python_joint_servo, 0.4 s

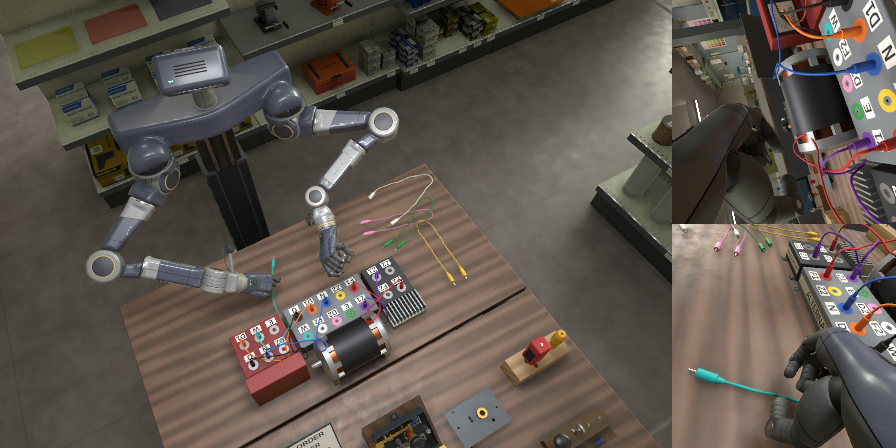R joints 53 70 -116 100 97 -36 -15, 361 -56 63, -33 19 -93, 52 86 -1, 12, tips 17 28 107, 17 66 108, 6 44 74, -10 41 66, -21 40 59. L joints 52 87 -119 120 -3 -58 33, 522 176 201, 72 45 -53, -53 85 0, 14, tips 17 -26 106, 17 -68 107, 7 -43 74, -10 -40 66, -22 -39 60. Torso joints 671. Base. Camera 1181 -140 1587, -50 22 -84, 48 88 -5
right.servo_j([0.919, 1.225, -2.028, 1.751, 1.691, -0.628, -0.267])
right.gripper.move(0.012)
right.move_thumb(0.017, 0.028, 0.107)
right.move_index(0.017, 0.066, 0.108)
right.move_middle(0.006, 0.044, 0.074)
right.move_ring(-0.010, 0.041, 0.066)
right.move_little(-0.021, 0.040, 0.059)
left.servo_j([0.900, 1.515, -2.073, 2.095, -0.048, -1.005, 0.576])
left.gripper.move(0.014)
left.move_thumb(0.017, -0.026, 0.106)
left.move_index(0.017, -0.068, 0.107)
left.move_middle(0.007, -0.043, 0.074)
left.move_ring(-0.010, -0.040, 0.066)
left.move_little(-0.022, -0.039, 0.060)
torso.move(0.671)
base.move(0.000, 0.000, 0.000)

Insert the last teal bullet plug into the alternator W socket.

right.servo_j([0.834, 1.081, -1.984, 1.554, 1.841, -0.771, -0.558])
right.move_thumb(0.017, 0.027, 0.107)
right.move_middle(0.006, 0.044, 0.075)
left.servo_j([1.142, 1.583, -2.094, 2.035, -0.059, -0.855, 0.624])
left.gripper.move(0.015)
left.move_middle(0.007, -0.043, 0.075)
left.move_little(-0.021, -0.039, 0.059)
